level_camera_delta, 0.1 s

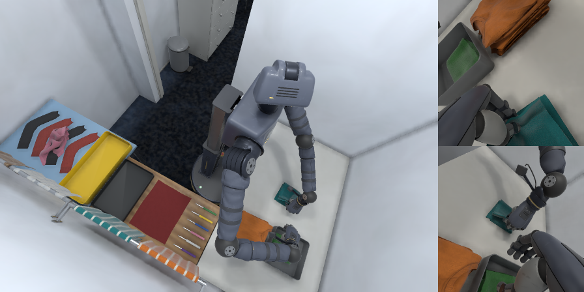R 487 1124 -46, 2 99 -12, 61 8 79, 49, tips 15 15 124, 21 79 125, 4 78 125, -12 79 122, -28 81 109. L 600 1253 133, 19 93 32, 47 -37 80, 0, tips 16 -37 124, 21 -50 126, 4 -46 125, -13 -47 121, -28 -49 109. Base. Camera 2085, 11 92 38, 99 -12 0

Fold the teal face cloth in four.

R500500500500500500501t500500500m500501500r500501500 L499500499500500500512t500511499i500480501m500478501r499474501l499476501 B500500500
